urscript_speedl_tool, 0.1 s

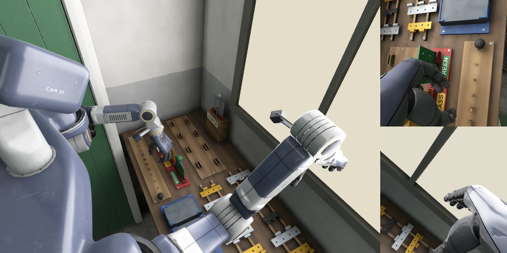R 314 491 377, 0 100 0, 83 0 55, 96, tips 15 -12 123, 21 106 124, 4 106 125, -13 107 122, -28 104 102. L -149 769 675, -37 91 17, -84 -41 37, 35, tips 15 -22 124, 23 -72 126, 6 -72 125, -10 -40 66, -21 -39 59. Base. Camera 1749, 0 66 75, 100 0 0

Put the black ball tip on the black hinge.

speedl(in_tool([0.000, 0.000, 0.000, 0.00, 0.00, 0.00]), a=5) # right
rq_move(0) # right
set_thumb([0.000, 0.000, 0.000]) # right
set_index([0.000, 0.000, 0.000]) # right
set_middle([0.000, 0.000, 0.000]) # right
set_ring([0.000, 0.000, 0.000]) # right
set_little([0.000, 0.000, 0.000]) # right
speedl(in_tool([0.164, -0.107, 0.041, -0.01, 0.46, -1.06]), a=5) # left
rq_move(163) # left
set_thumb([0.000, 0.000, 0.000]) # left
set_index([0.000, 0.000, 0.000]) # left
set_middle([0.000, 0.000, 0.000]) # left
set_ring([0.000, 0.000, 0.000]) # left
set_little([0.000, 0.000, 0.000]) # left
set_base([0.000, 0.000, 0.00])
